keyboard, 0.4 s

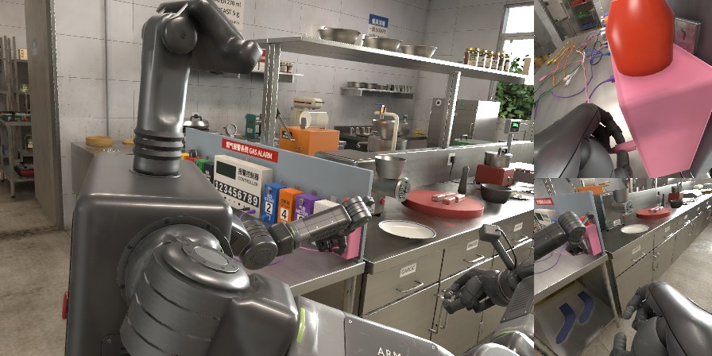R 375 394 746, -60 74 29, 44 1 90, 10, tips 18 29 106, 17 65 108, 7 43 74, -10 40 66, -21 40 59. L 240 492 1220, 23 93 27, 73 1 -68, 0, tips 16 -36 106, 19 -57 107, 6 -45 63, -10 -43 56, -22 -42 51. Base. Camera 526, 1 21 98, 100 -6 0

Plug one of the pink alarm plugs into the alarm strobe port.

L> d3 q3 x1 thumb 1 -2 -1 index 1 1 -1
